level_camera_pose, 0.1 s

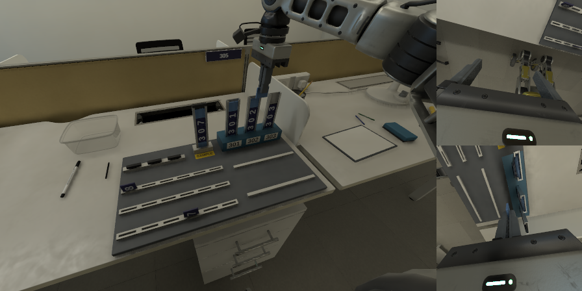R 132 220 498, 0 100 -1, -30 1 95, 3. L -379 157 46, 0 100 0, 95 0 31, 110. Base. Head -18 42. Camera 460, 0 67 74, 100 0 0
R533555374500600499470501595003 L405539261500600500595500531110 B500500500 E500500

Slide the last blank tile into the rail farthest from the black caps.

R542553382500600499470501595000
